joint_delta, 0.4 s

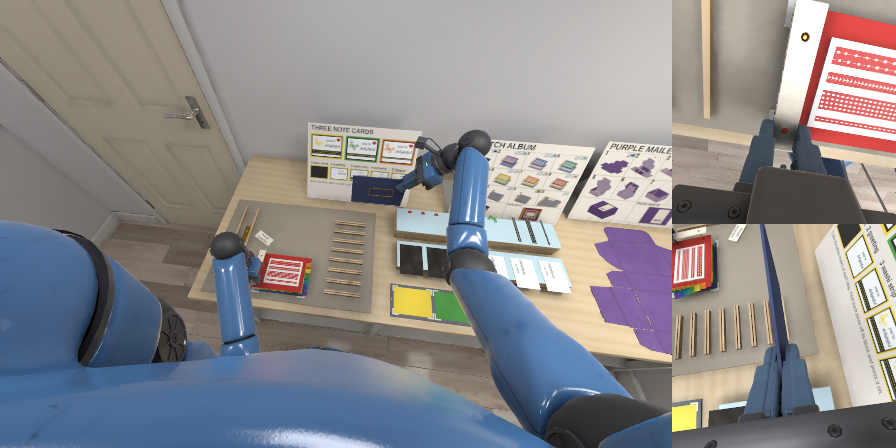R joints 1 42 69 42 -109 99, 650 -82 253, -4 64 -77, 100 8 1, 6. L joints 26 -12 120 0 -108 -21, 326 332 72, 0 0 -100, 7 -100 0, 21. Torso joints 730. Base. Head 11 57. Camera 99 14 843, 53 11 -84, 20 -98 0

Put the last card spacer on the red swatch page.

R500500500501500500494 L495494491495515503479 B500500500 E500500
